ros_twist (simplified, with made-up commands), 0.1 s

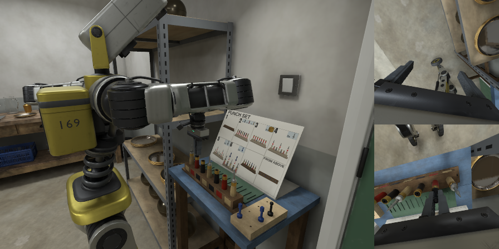R 409 11 119, 0 0 -100, 7 100 0, 9. L 119 471 143, 0 0 -100, 78 -63 0, 110. Base. Camera -79 -628 482, 54 80 -28, 83 -56 -2

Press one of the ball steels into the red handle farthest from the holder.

right_twist: {linear: {x: 0.002, y: -0.001, z: 0.006}, angular: {x: 0.02, y: -0.02, z: 0.00}}
right_gripper: {position: 0.025}
left_twist: {linear: {x: 0.000, y: 0.000, z: 0.000}, angular: {x: 0.00, y: 0.00, z: 0.00}}
left_gripper: {position: 0.110}
cmd_vel: {linear: {x: 0.000, y: 0.000}, angular: {z: 0.00}}
